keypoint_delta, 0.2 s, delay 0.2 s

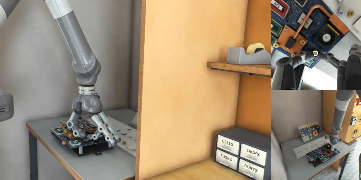R -172 378 1002, 0 100 0, 94 0 -33, 9, tips 0 -17 158, 30 116 165, 0 15 160, -30 124 158. Base. Camera 437, 1 18 98, 100 -4 0

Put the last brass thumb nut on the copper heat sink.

R532470519499499508501499491t500499500i500508494m500502501r500500500 B500500500
